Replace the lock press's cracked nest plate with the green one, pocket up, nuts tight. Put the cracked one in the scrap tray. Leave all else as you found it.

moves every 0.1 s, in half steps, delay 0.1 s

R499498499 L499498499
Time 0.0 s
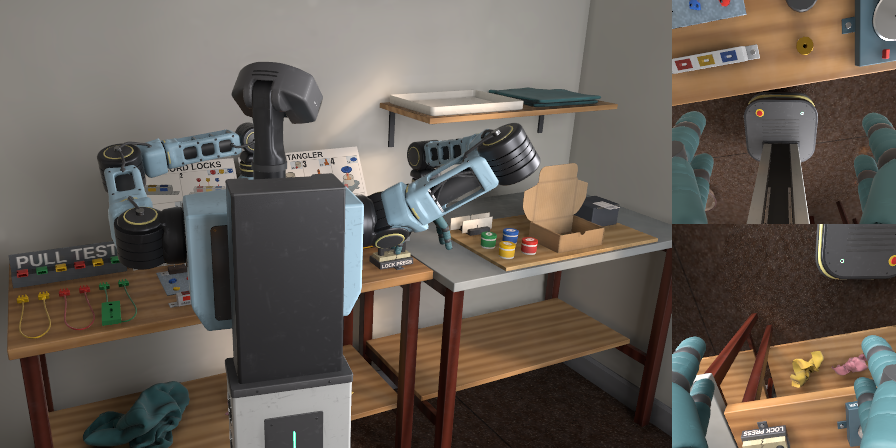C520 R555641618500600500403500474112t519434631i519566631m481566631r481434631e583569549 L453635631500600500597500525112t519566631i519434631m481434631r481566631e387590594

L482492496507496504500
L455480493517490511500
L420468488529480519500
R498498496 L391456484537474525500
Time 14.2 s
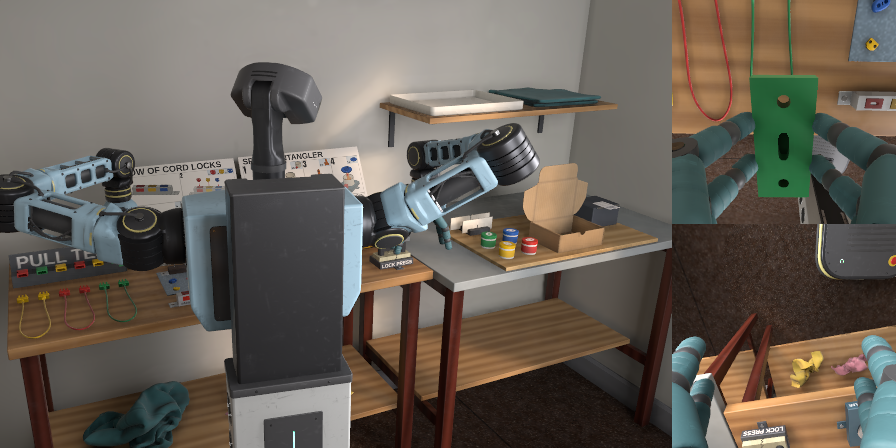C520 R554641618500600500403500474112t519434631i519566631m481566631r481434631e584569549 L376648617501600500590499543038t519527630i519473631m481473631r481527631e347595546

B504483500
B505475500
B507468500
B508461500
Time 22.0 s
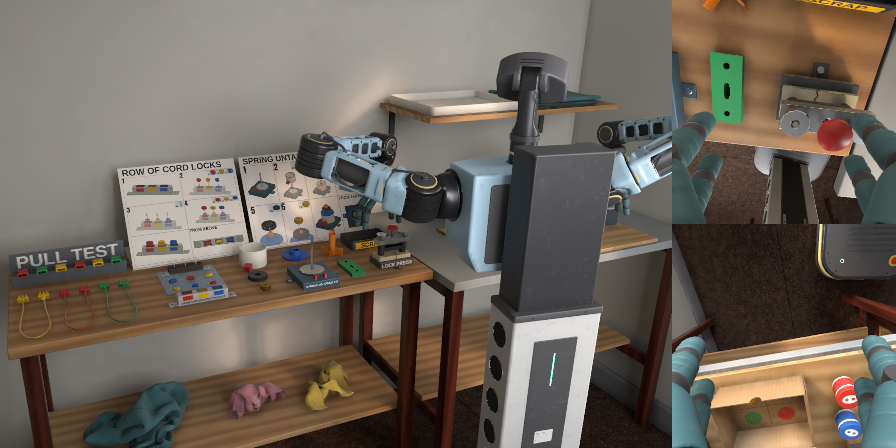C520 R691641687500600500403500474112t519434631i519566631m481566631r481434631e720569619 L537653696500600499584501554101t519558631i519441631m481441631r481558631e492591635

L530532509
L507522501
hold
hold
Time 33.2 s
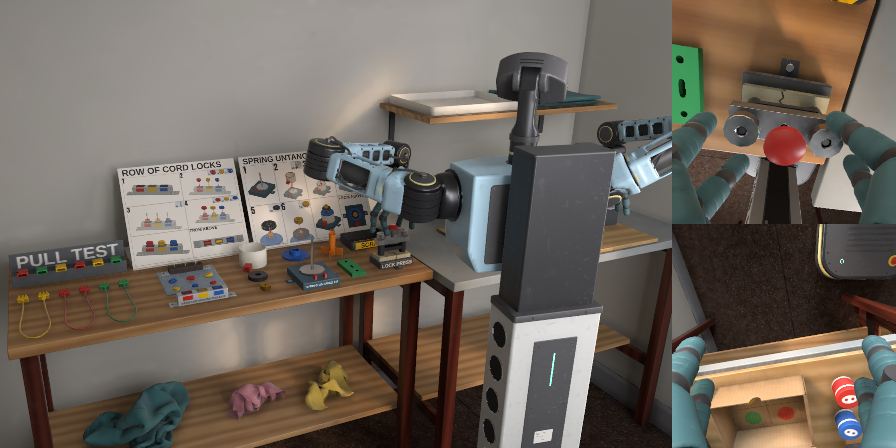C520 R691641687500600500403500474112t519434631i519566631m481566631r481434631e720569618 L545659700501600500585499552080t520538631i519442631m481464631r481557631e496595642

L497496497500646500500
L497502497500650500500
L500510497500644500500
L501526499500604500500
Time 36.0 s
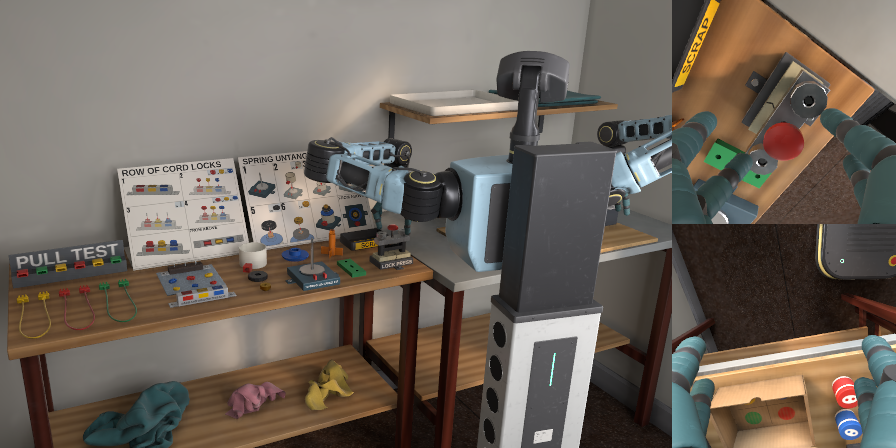C520 R692641687500600500403500474112t519434631i519566631m481566631r481434631e721568619 L545659700500600500581500442076t522534631i519442631m481466631r481557631e496597642

L500518497501408499500e501500501
L500506497501368499500e500492497
L497502497500350500500t500495500m501507500
L497502497500344500500m503516500
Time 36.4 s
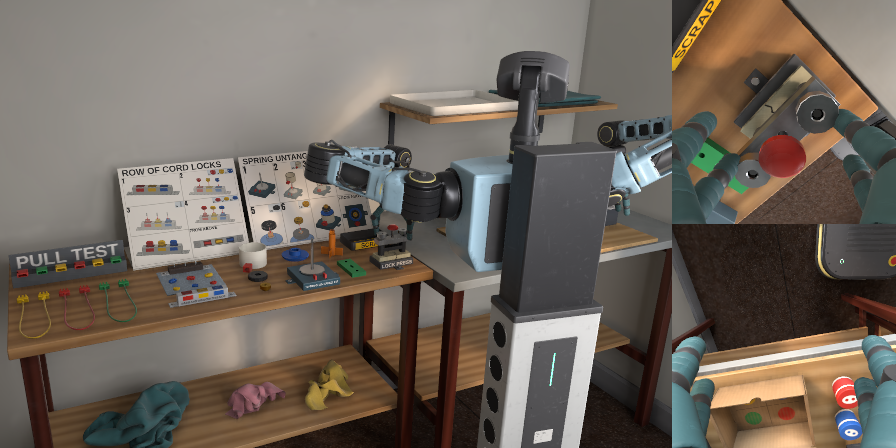C520 R692641687500600500403500474112t519434631i519566631m481566631r481434631e721568619 L546663700500600500596500471086t521544631i519442631m481453631r481557631e496598643

L496498499500350500500t500487500m504521500
L497480497500392500500t500489501m504521501
L500462497500450500500t500498500m506511500
L501460499500528500500t500497500m500506500
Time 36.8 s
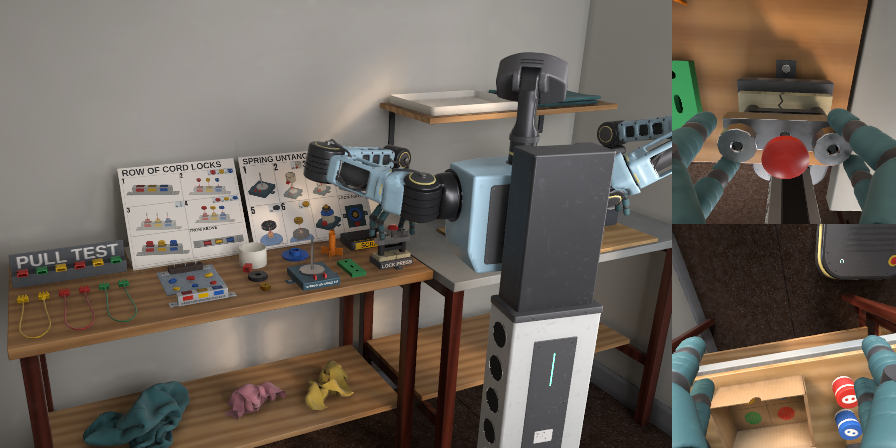C520 R691641687500600500403500474112t519434631i519566631m481566631r481434631e720569618 L545662700500600500586500550079t522538631i519442631m481461631r481557631e496597642

L501474499500590500500e501488499
L499488499500630500500
L499496499500646500500
L500502497500650500500m500501500
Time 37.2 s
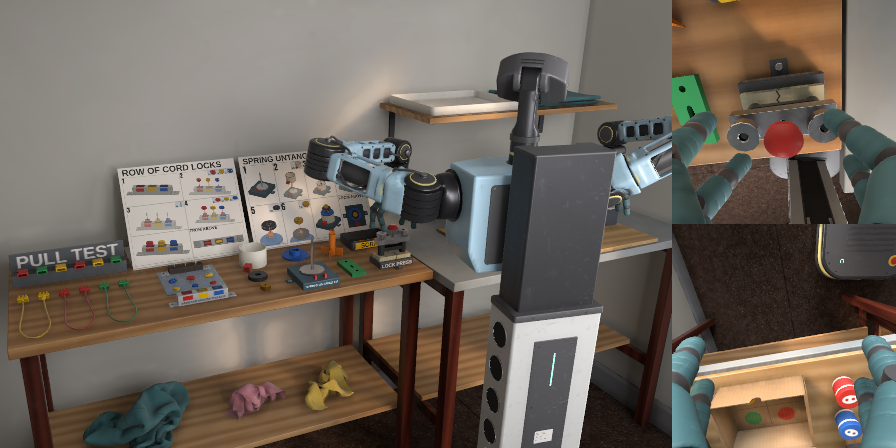C520 R692641687500600500403500474112t519434631i519566631m481566631r481434631e720569618 L545657700500600500598500519077t522535631i519442631m481466631r481557631e496595642

L500510497500644500500
L500526497500604500500
L499538499500550500500
L499534499500472500500e500508503
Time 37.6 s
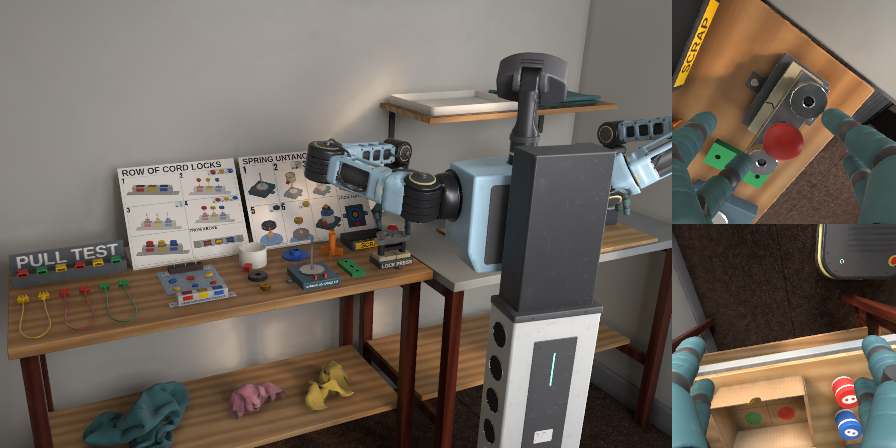C520 R691641687500600500403500474112t519434631i519566631m481566631r481434631e720569618 L545659700500600500581500442076t522535631i519442631m481467631r481557631e496597642

L499518499500408500500e500496500
L500504497501368499500
L498502496500352500500t501495500m501506500
L497502497500344500500m503516500
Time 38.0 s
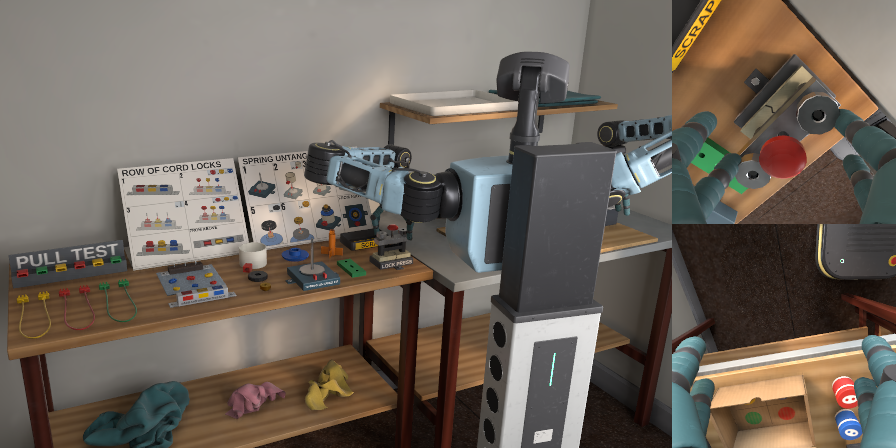C520 R692641687500600500403500474112t519434631i519566631m481566631r481434631e720569618 L546663700500600500596500471086t521545631i519442631m481454631r481557631e496598643

L497498497500350500500t500488500m504521500
L500480494500392500500t499491501m504521501
L503462497500450500500t500494500m500514500
L501460499500526500500m500506500
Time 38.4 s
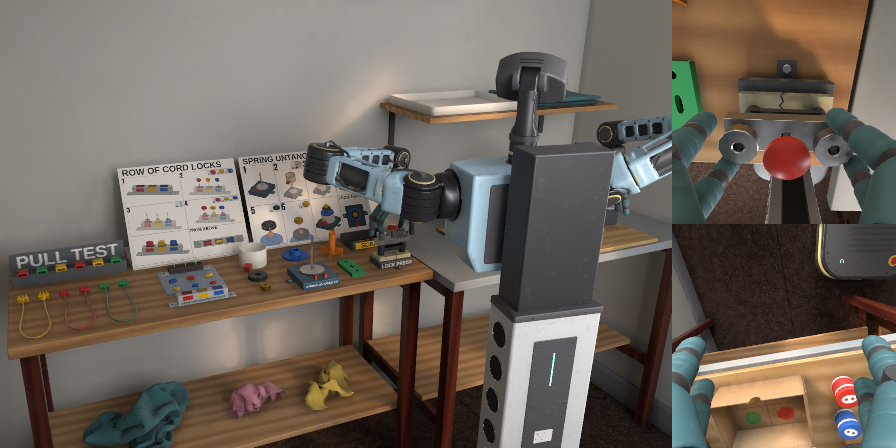C520 R691641687500600500403500474112t519434631i519566631m481566631r481434631e720569618 L545662700500600500586500550079t522537631i519442631m481461631r481557631e496598642

L500474500500590500500e500488497
L499488499500630500500
L499496499500646500500
L500502497500650500500
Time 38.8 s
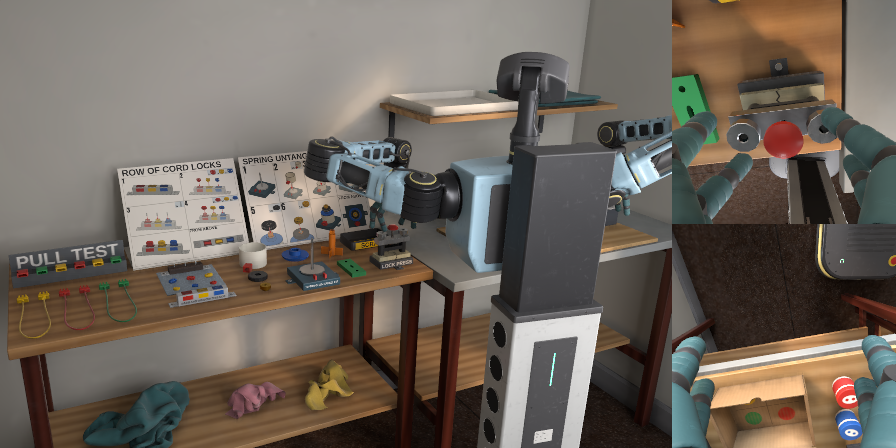C520 R692641687500600500403500474112t519434631i519566631m481566631r481434631e720569618 L545657700500600500598500519076t523534631i519442631m481467631r481557631e496596642

L500508497500644500500
L500524497500604500500
L500538497500550500500
L499534499500472500500e502508504
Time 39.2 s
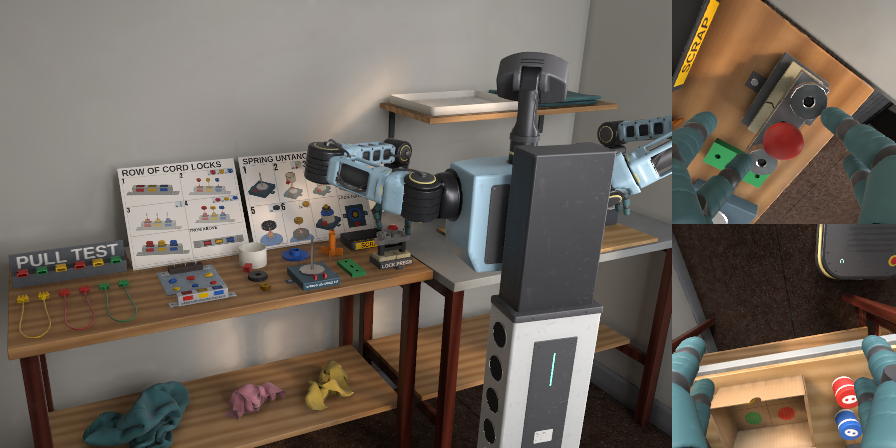C520 R692641687500600500403500474112t519434631i519566631m481566631r481434631e720569618 L545659700500600500581500442076t523534631i519442631m481467631r481557631e496598642

L499520499500410500500e500498500
L499506499503368500500
L498504496501350501500m501506500
L496504493500344500500m504515500
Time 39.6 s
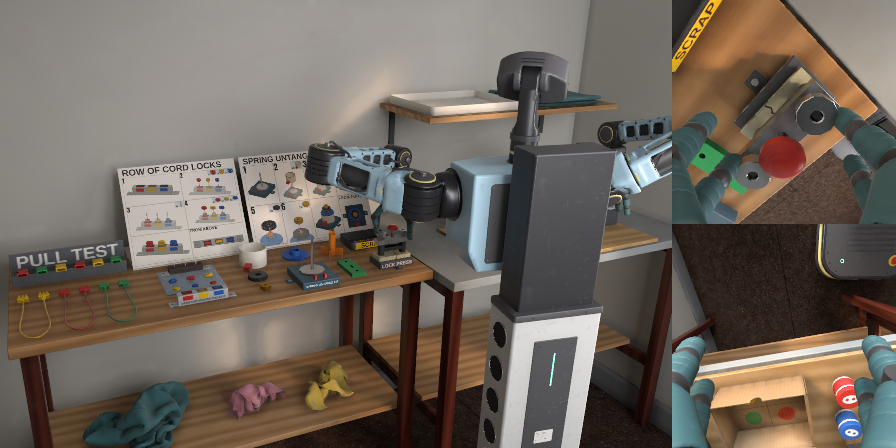C520 R692641687500600500403500474112t519434631i519566631m481566631r481434631e721569618 L546663701500600500596500470085t523544631i519442631m481454631r481557631e496598643

L496500493499350499500t500490500m505522500
L498482493500392500500t500493501m505522501
L503462497500442500500t500503500m505507500e503482500
L501464499t500496500m500504500e503482500
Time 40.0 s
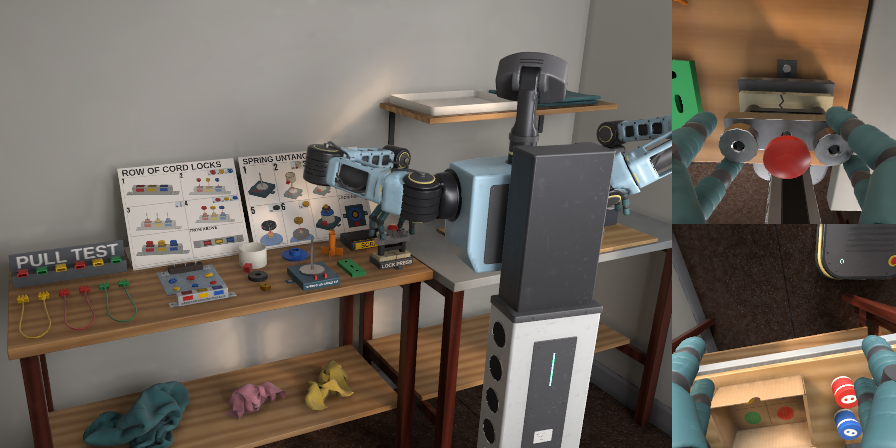C520 R691641687500600500403500474112t519434631i519566631m481566631r481434631e720569618 L545662700500600500586500551079t523537631i519442631m481463632r481557631e496598642

L501478499e501486499
hold
hold
hold
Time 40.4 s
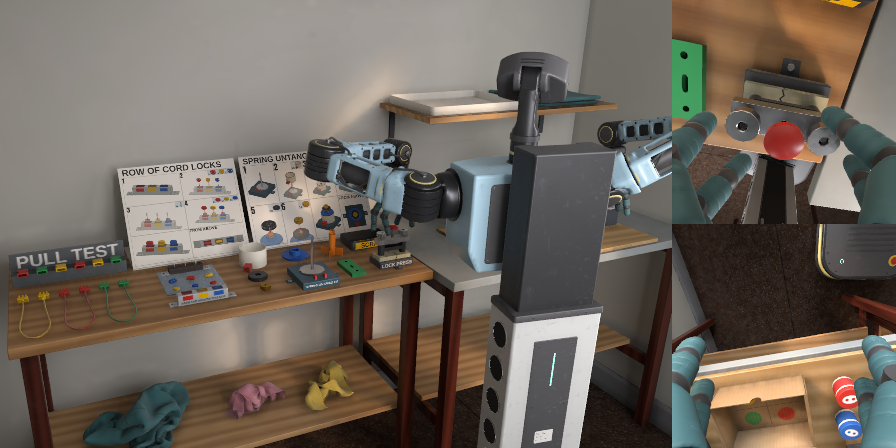C520 R692641687500600500403500474112t519434631i519566631m481566631r481434631e720569618 L545658700500600500581500558075t523534631i519442631m481466632r481557631e496596642

hold
L491498495500476500500t495496500i500512500m500504500r500489500
L481498491500450500500
L470498485500418500500i500511500r500489500
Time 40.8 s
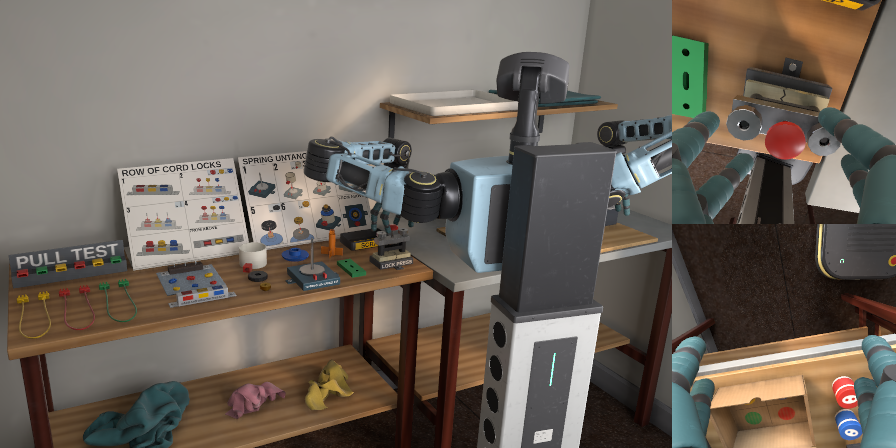C520 R692641687500600500403500474112t519434631i519566631m481566631r481434631e720569618 L545658700500600500578500563068t521532632i519447631m481468632r481552631e496596642

L464496482500398500500i500511500r500489500
L460496481500384500500i500512500r500489500
L458496480500380500500i500511500r500489500e482494469
L458502480500378500500i500512500r500489500
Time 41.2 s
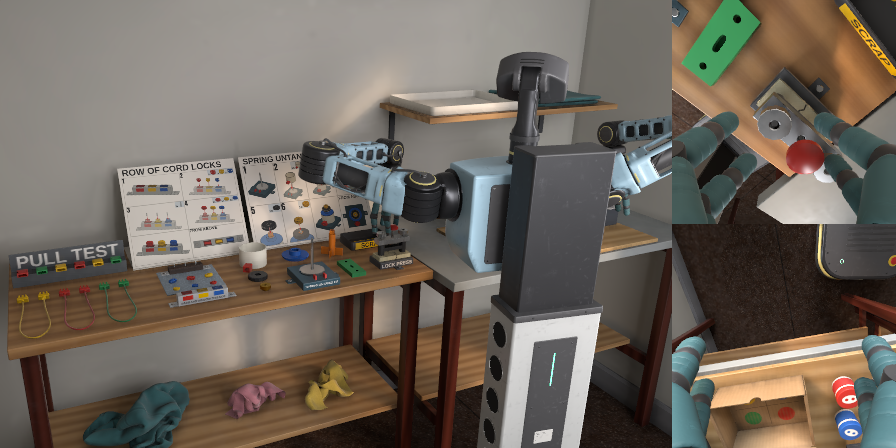C520 R691641687500600500403500474112t519434631i519566631m481566631r481434631e720569618 L539657697500600500529500596053t518530631i519461631m481470632r481540631e493596637

L463510481500384500500t500496499i500501500m500505499r500498500
L474524486500408500500t500493498i500507499m500511497r500492499
L486532492500436500500t500501500i500504500m500499500r500496500
L493528496499466501500i500504500
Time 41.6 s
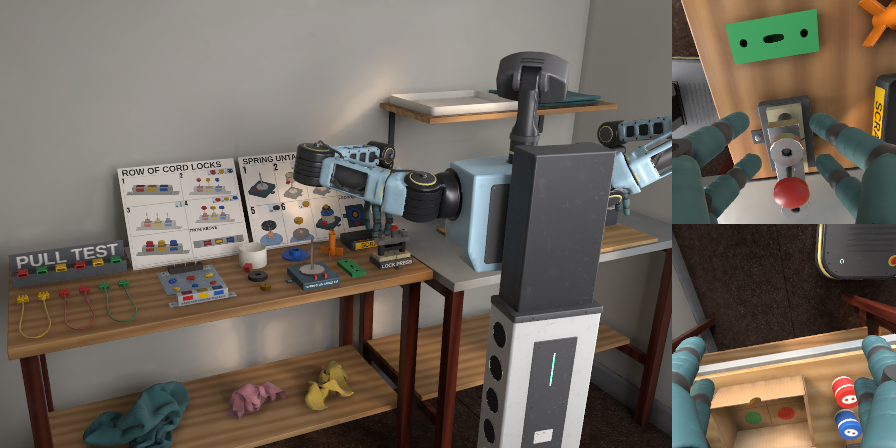C520 R691641687500600500403500474112t519434631i519566631m481566631r481434631e721569619 L533660695500600501468500595041t518525630i519468631m481476630r481532631e490596632

Lm500494501
L500504497500496500500r500499500
hold
hold
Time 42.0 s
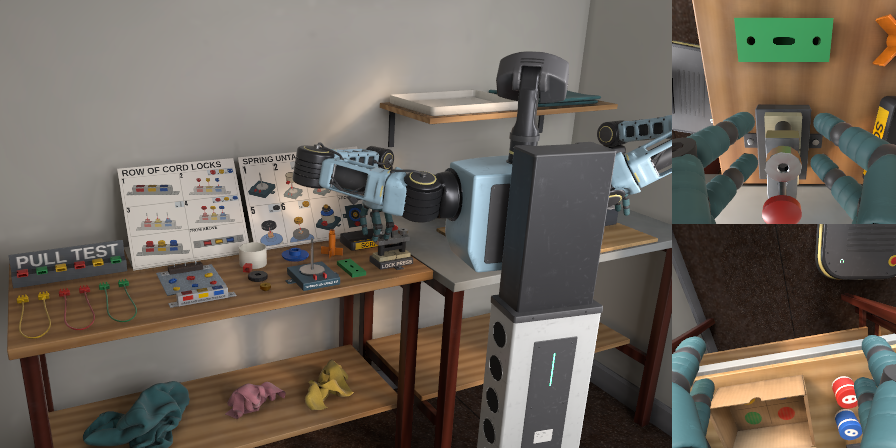C520 R691641687500600500403500474112t519434631i519566631m481566631r481434631e720569619 L533663695500600500458500591043t518530631i519470631m481471631r481530631e489597632

hold
Lt500488500i500512500m500512500r500488500
hold
Lt500498499i500503499m500503499r500497499
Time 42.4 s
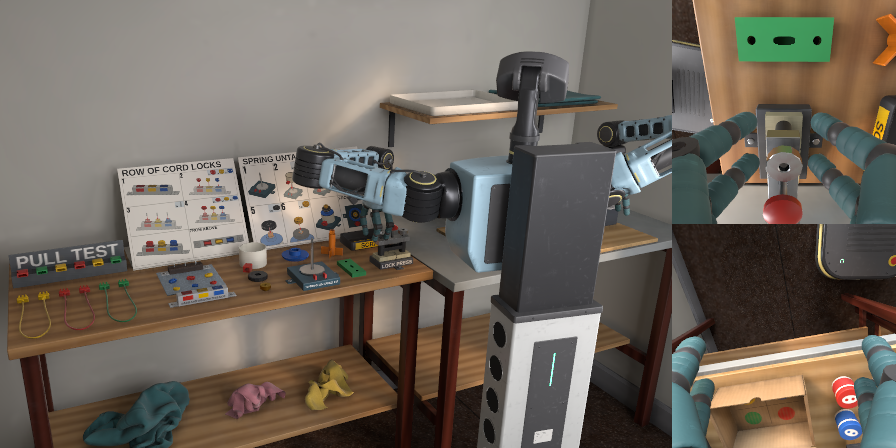C520 R691641687500600500403500474112t519434631i519566631m481566631r481434631e720569619 L533662694500600500458500591033t518524631i519475631m481475631r481525631e489597632

Lt500494498i500510497m500510497r500490497
Lt500490496i500516494m500516494r500484494
Lt500486496i500520493m500521493r500479493
Lr500480493
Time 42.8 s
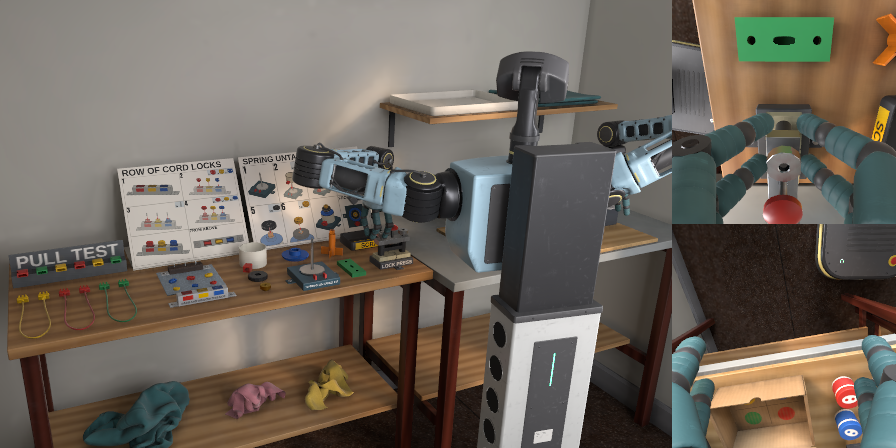C520 R691641687500600500403500474112t519434631i519566631m481566631r481434631e720569619 L533662694500600500458500591009t518514629i519489628m481481630r481520630e489597632

Li500507497
L500492500i500503499
L500480500t500504502i500494503m500510497r500490497
L500462497t500508504i500487506m500502501r500497501
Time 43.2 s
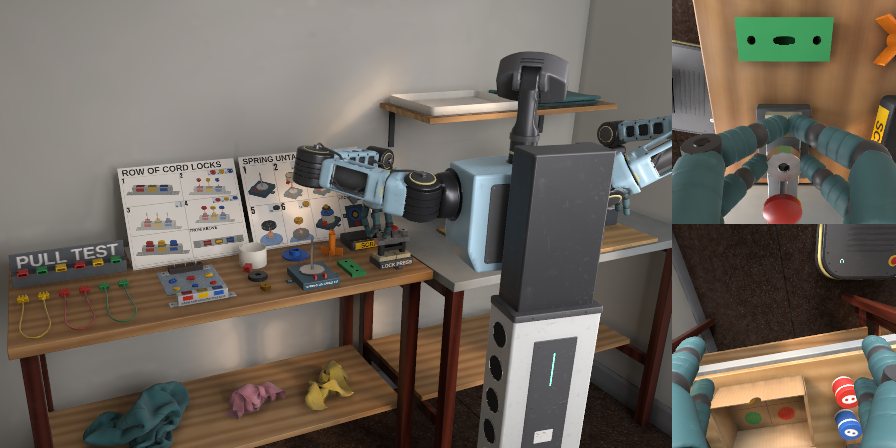C520 R691641687500600500403500474112t519434631i519566631m481566631r481434631e720569619 L533662695500600500458500591000t518509627i519496625m481481631r481519631e489597632

L500442497m500503500
L520440497m500504500r500496500
L555450500m500506499r500495499e522472529
L592468502r500494498e535472550
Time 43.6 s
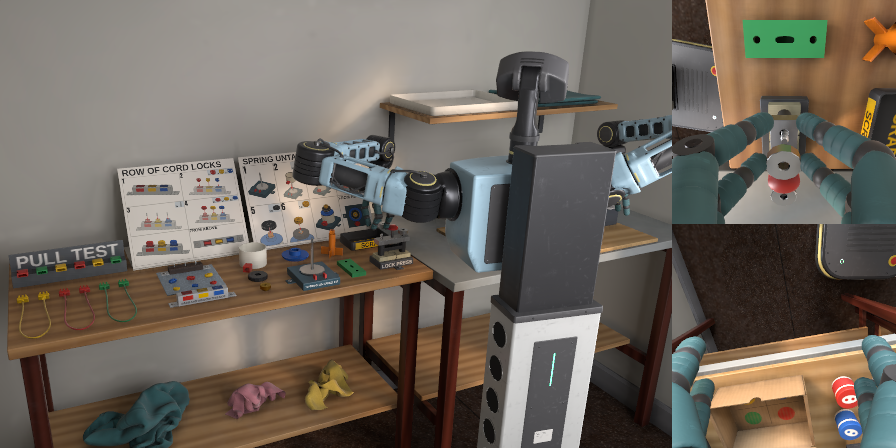C520 R691641687500600500403500474112t519434631i519566631m481566631r481434631e720569619 L534653694500600500458500591016t518517631i519484631m481480632r481520632e489595632

L615484501m500507499e548472565
L626494501r500493498e556480572
L629498501m500508498r500493498
L624510500r500492498
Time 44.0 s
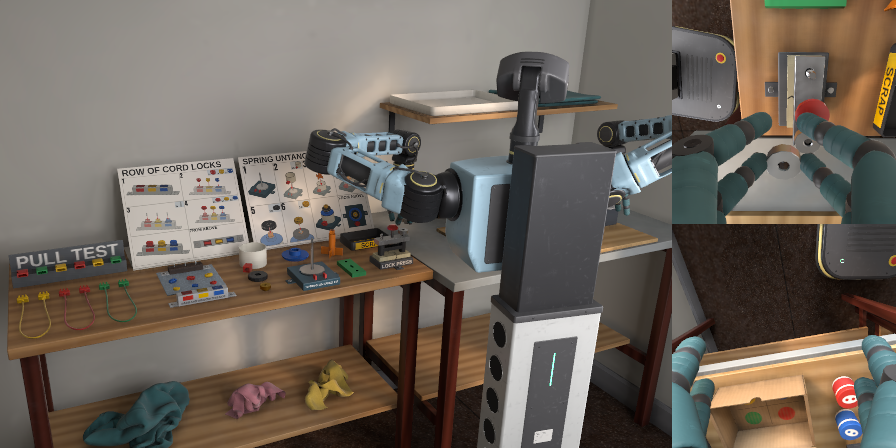C520 R692641687500600500403500474112t519434631i519566631m481566631r481434631e720569619 L553651695499600500458500591017t518517631i519483631m481480632r481520632e496590641

L617530499m500509497
L595560499r500491497
L561590500m500510497
L530614498r500490497
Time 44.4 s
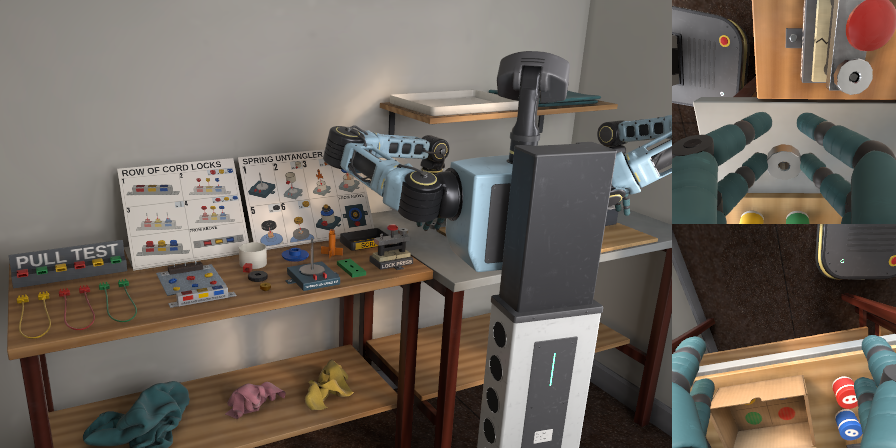C520 R692641687500600500403500474112t519434631i519566631m481566631r481434631e720568619 L572657696499600500458500591017t518517631i519483631m481480632r481520632e508590653

L508624497m500510496r500489496
L500614497m500511496
L497592497r500488496
L497566497m500512496
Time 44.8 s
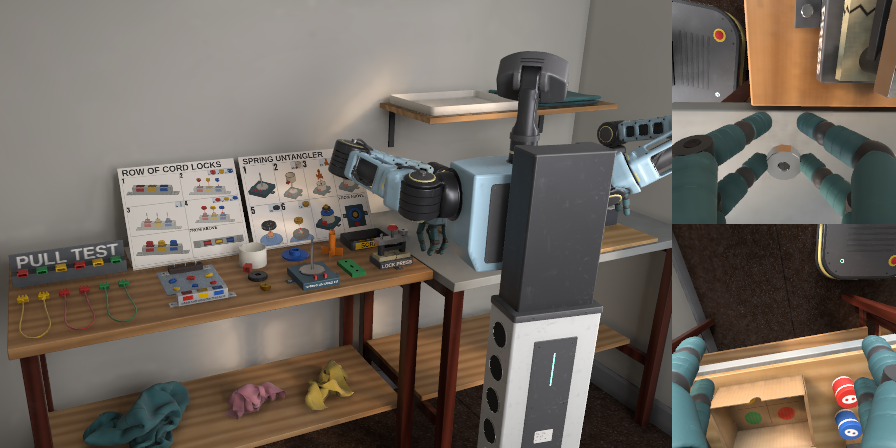C520 R691641687500600500403500474112t519434631i519566631m481566631r481434631e720568618 L574676696500600500458500591017t518517631i519483631m481480632r481520632e511599658

L497544497r500488496e504516504
L499526499m500513495r500487496
hold
Lr500486495
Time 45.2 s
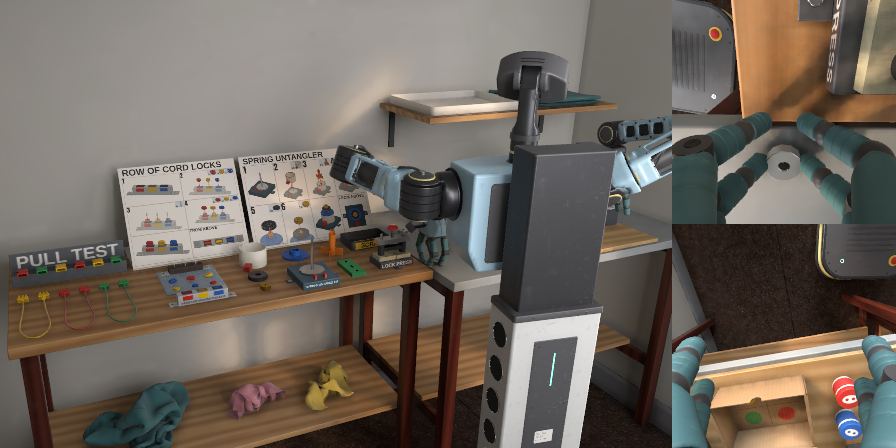C520 R692641687500600500403500474112t519434631i519566631m481566631r481434631e720568618 L574684696500600500458500591017t518517631i519483631m481481632r481520632e512603659

Lm500514495
Lr500485495
hold
Lt500506500i500493500m500509496r500491496
Lt500513500i500487500m500501497r500499497
Lm500499497r500501497
Lt500507500m500498498r500502498
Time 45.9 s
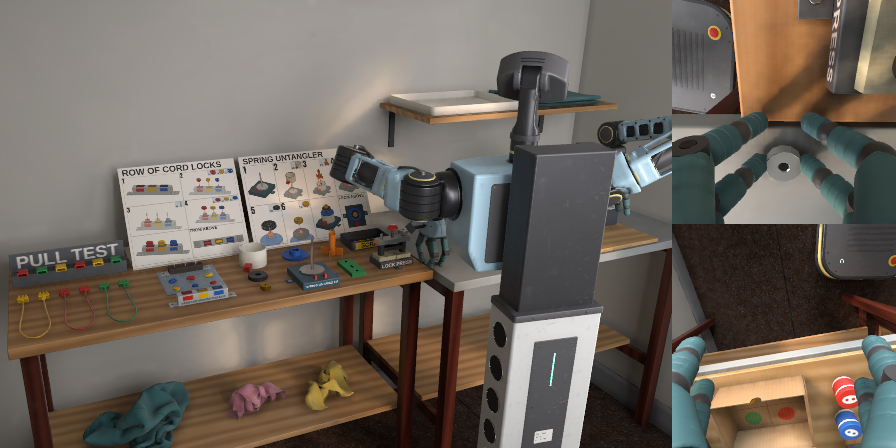C520 R692641687500600500403500474112t519434631i519566631m481566631r481434631e721568619 L574684696500600500458500591028t518523631i519478631m481480631r481520631e512603659

Lm500497499r500503499
Lm500496500r500504500
Lm500494502r500506502
Lm500494502r500506502
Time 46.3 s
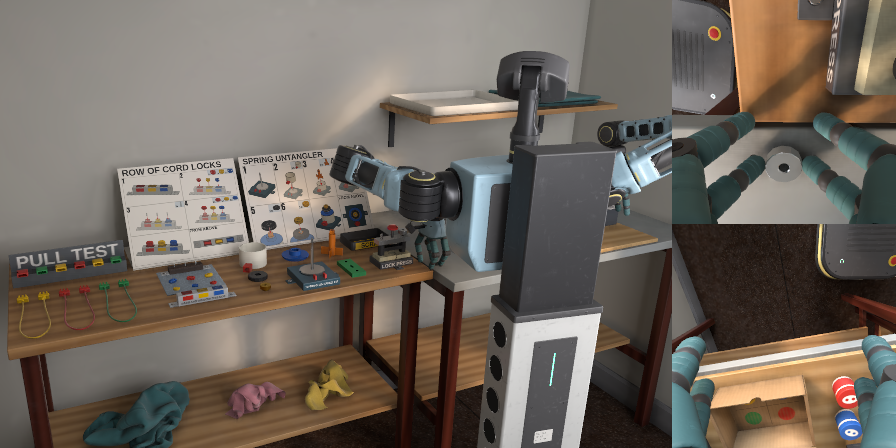C520 R692641687500600500403500474112t519434631i519566631m481566631r481434631e720568619 L574684696500600500458500591043t518529631i519471631m481477629r481523629e512603659

L497496497
L498476496m500497501r500503501
L500452497
L499422499r500501500
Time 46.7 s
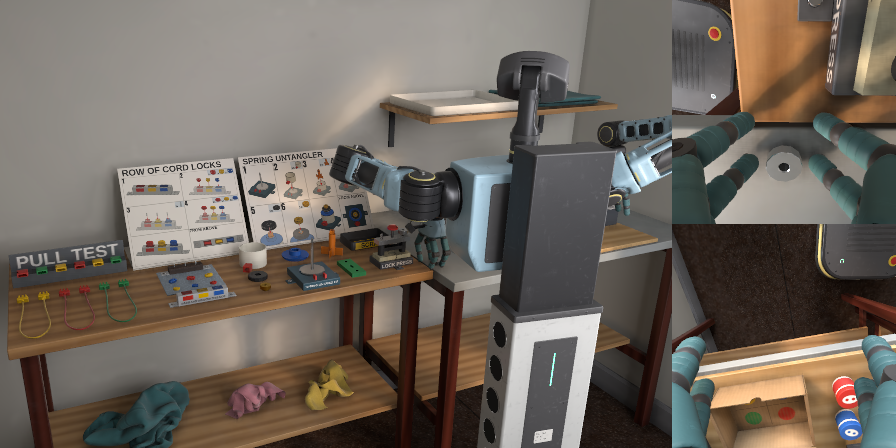C520 R692641687500600500403500474112t519434631i519566631m481566631r481434631e720568619 L574683696500600500458500591043t518529631i519470631m481471631r481528631e512603658

L499400499
L492388503
L482390510
L457412525
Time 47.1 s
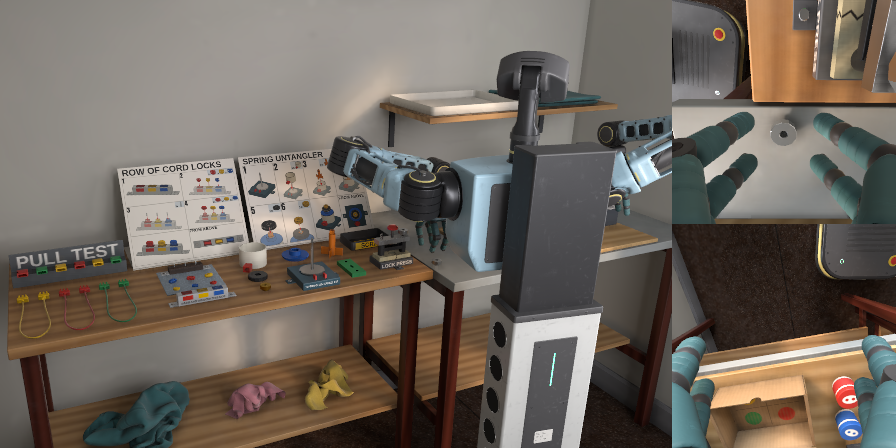C520 R692641687500600500403500474112t519434631i519566631m481566631r481434631e720568619 L574668696500600501458500591043t518529631i519470631m481471631r481529631e510596656

L433440538
L416476547
L416504547499500501500
L441530533
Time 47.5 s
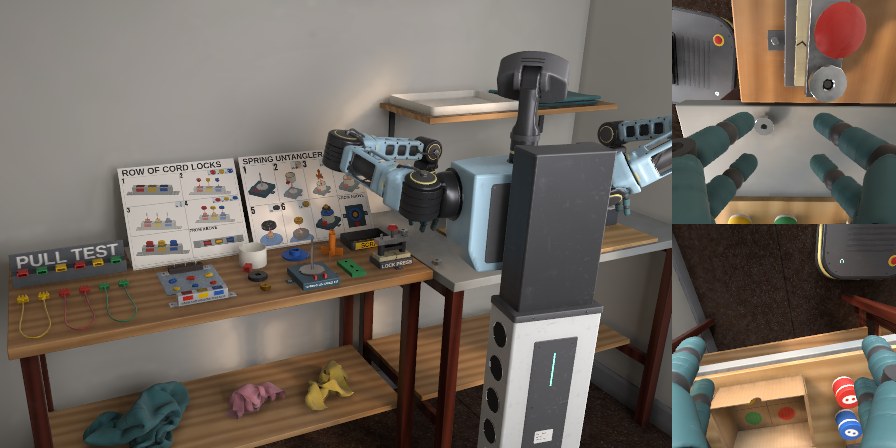C520 R692641687500600500403500474112t519434631i519566631m481566631r481434631e721568619 L565656702500600500458500591043t518529631i519470631m481471631r481529631e506593653

L469542515
L489534503
L499518499
hold
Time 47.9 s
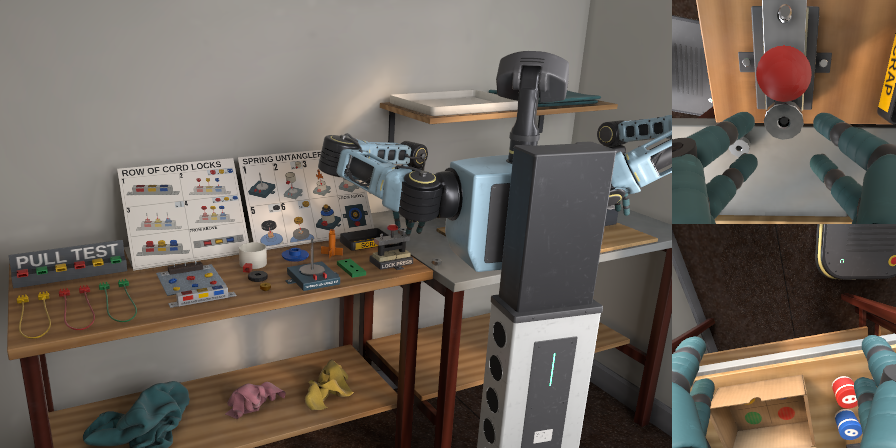C520 R691641687500600500403500474112t519434631i519566631m481566631r481434631e720568619 L558662706500600499458501591043t518529631i519470631m481471631r481529631e505596652

hold
hold
Lt500494500i500506500m500506500r500494500
Lt500488500i500512500m500512500r500488500
Lt500493500i500506500m500506500r500494500
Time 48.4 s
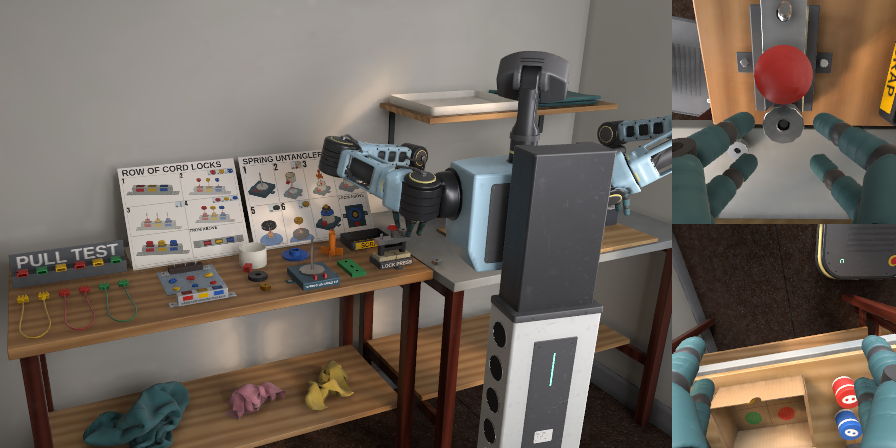C520 R692641687500600500403500474112t519434631i519566631m481566631r481434631e721568619 L558663706500600500458500591041t518528631i519471631m481471631r481529631e505596652

Lt500495498i500508498m500507498r500493498
Lt500492497i500514496m500514496r500486496
Lt500487495i500521492m500520492r500480492
L499496499i500519493m500517494r500483494
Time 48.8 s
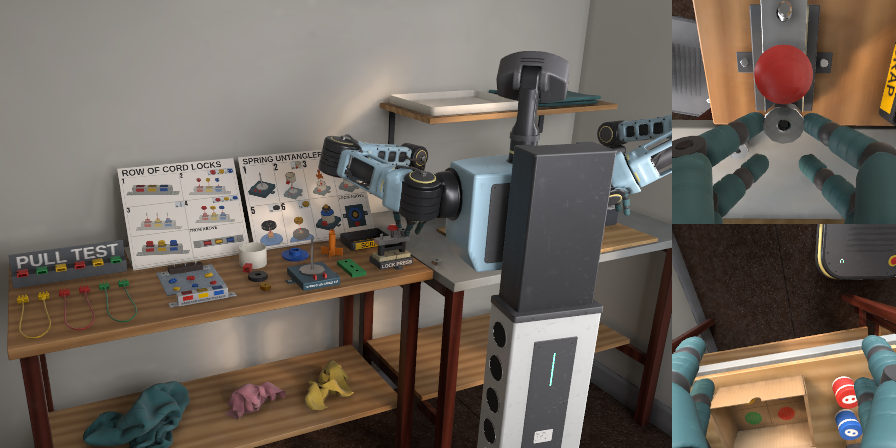C520 R692641687500600500403500474112t519434631i519566631m481566631r481434631e721568619 L558663706500600500458500591024t518520630i519480631m481482630r481518630e505596652

L499488499t500487496i500519493
L499474499m500505498r500495498
L500458497e501478496
L506448497e506472497
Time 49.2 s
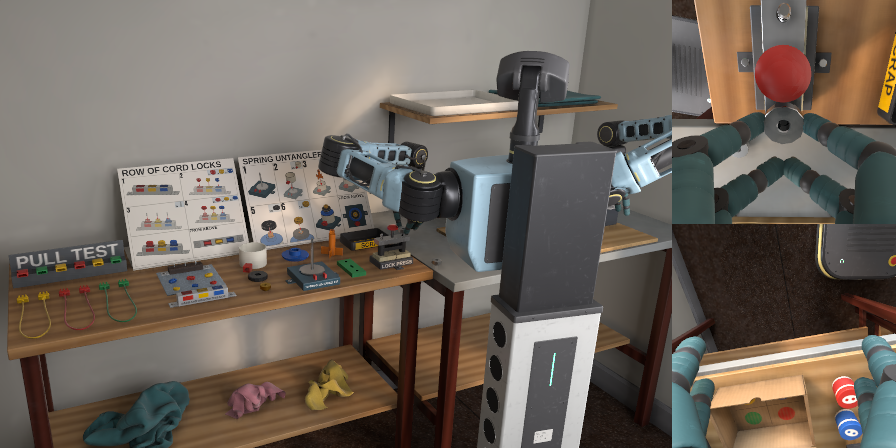C520 R692641687500600500403500474112t519434631i519566631m481566631r481434631e721568619 L558661706500600500458500591022t518519630i519480631m481494626r481506626e505595652

L539454493
L578468491
L609484490
L623496490501500499500
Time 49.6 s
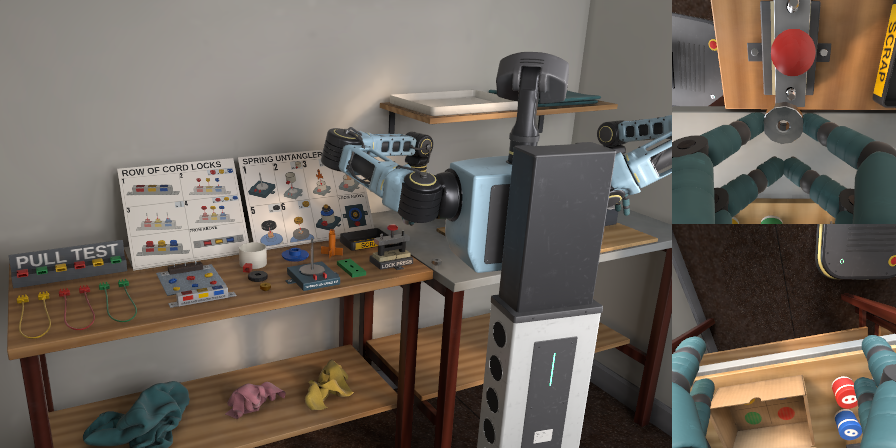C520 R691641687500600500403500474112t519434631i519566631m481566631r481434631e720569618 L563654705500600500458500591022t518519630i519480631m481494626r481506626e508591653

L626510490
L619528489
L589560491
L558592492
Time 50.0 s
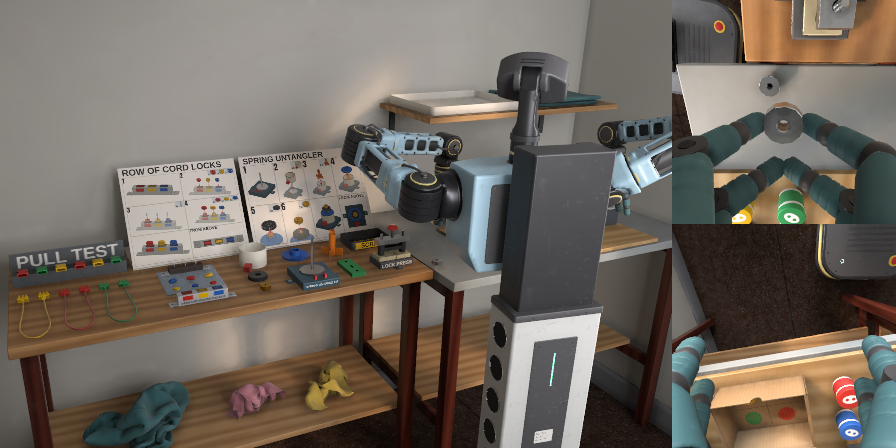C520 R692641687500600500403500474112t519434631i519566631m481566631r481434631e720569618 L584655704500600500458500591022t518519630i519480631m481494626r481506626e521591662

L527614495
L510618496
L500602497
L499578499
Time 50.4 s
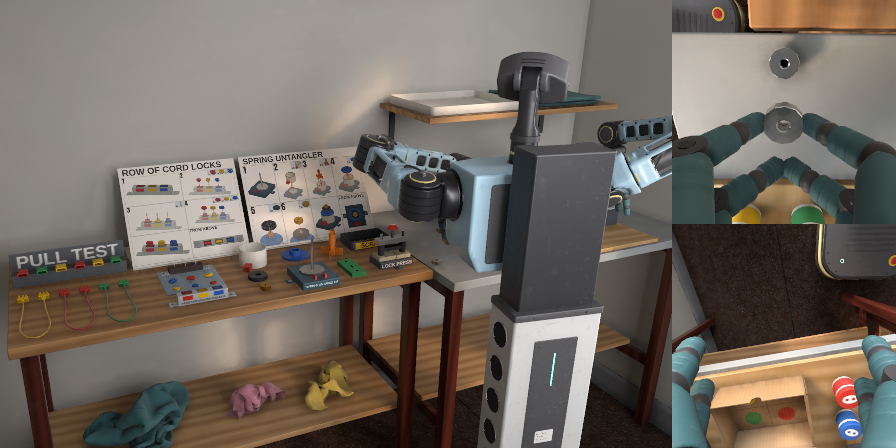C520 R692641687500600500403500474112t519434631i519566631m481566631r481434631e720569618 L591672704500600500458500591022t518519630i519480631m481494626r481506626e527599666

L497552497
L499534499
L497520497
hold
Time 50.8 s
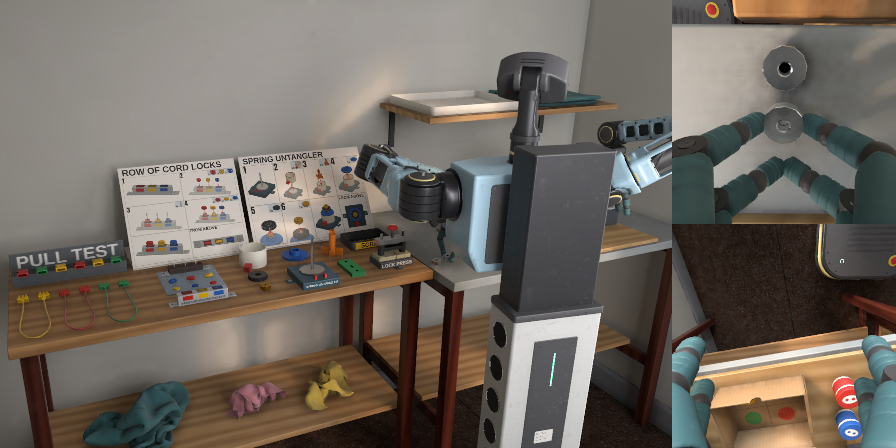C520 R692641687500600500403500474112t519434631i519566631m481566631r481434631e720569618 L592683704500600500458500591022t518519630i519480631m481494626r481506626e528604667

hold
hold
Lt500491498i500515495m500504499r500496499
Lt500497499i500505498m500501499r500499499
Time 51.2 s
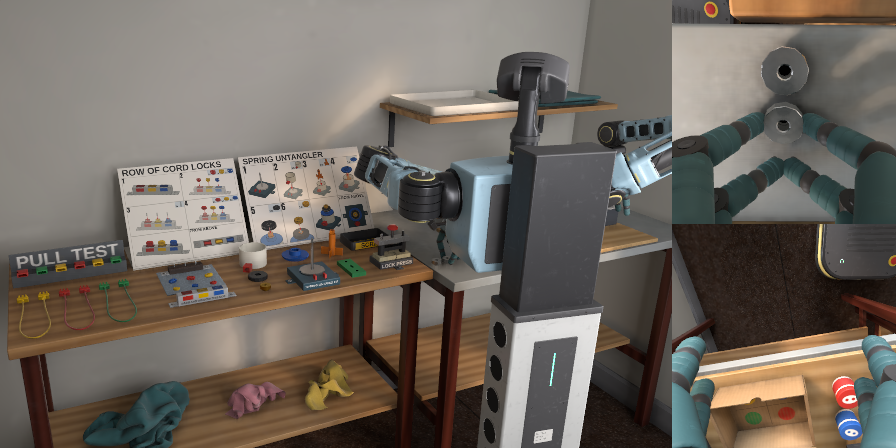C520 R692641687500600500403500474112t519434631i519566631m481566631r481434631e720569618 L591684704500600500458500591022t518519630i519480631m481494626r481506626e528605667

Lt500501500i500499500m500499500r500501500
Lt500503500i500497500m500497500r500503500
Lt500505500i500495500m500495500r500505500
Lt500510500i500491500m500485503r500515503
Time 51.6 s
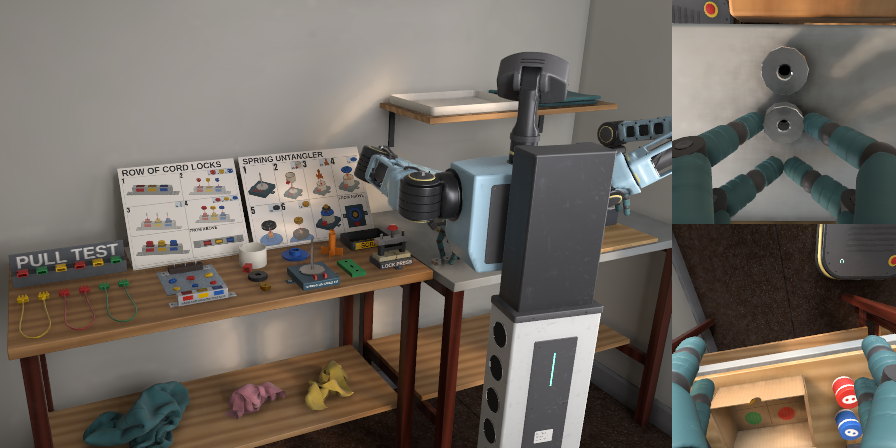C520 R692641687500600500403500474112t519434631i519566631m481566631r481434631e720569618 L591684704500600500458500591027t518521631i519478631m481492627r481508626e528605667

Lt500507500i500494500m500484504r500516504
Lt500503500m500485503r500515503
Lm500491502r500509502
Lm500494501r500506501
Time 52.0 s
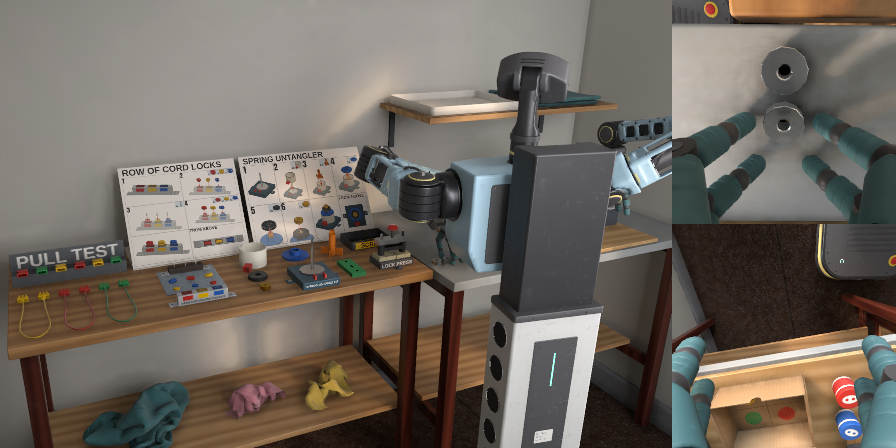C520 R692641687500600500403500474112t519434631i519566631m481566631r481434631e720569618 L591684704500600500458500591041t518529631i519471631m481476630r481524630e528605667

hold
hold
L500494497
L500474497
L499448499e497466497
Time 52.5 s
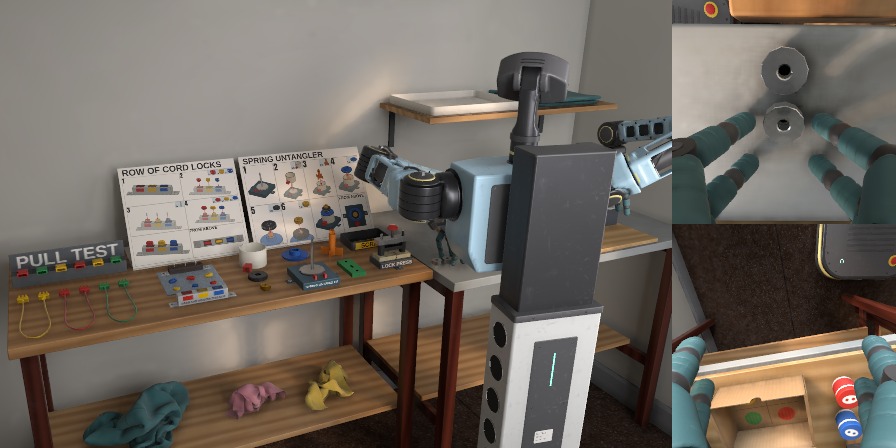C520 R692641687500600500403500474112t519434631i519566631m481566631r481434631e720569618 L591684704500600500458500591041t518528631i519471631m481472631r481528631e528605667

L499416499e494452494
L497392497
L484380496
L466384495
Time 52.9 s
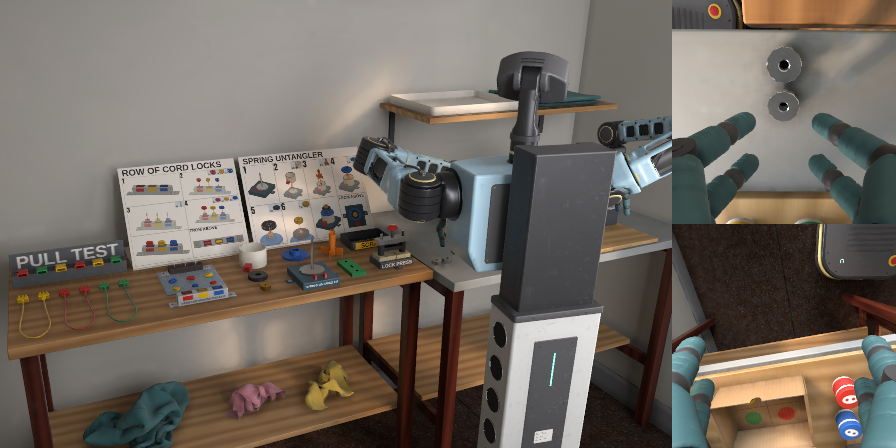C520 R692641687500600500403500474112t519434631i519566631m481566631r481434631e720569618 L591672704500600501458500591041t518528631i519471631m481472631r481528631e527598666

L433410492
L404442491
L381472489
L371488488
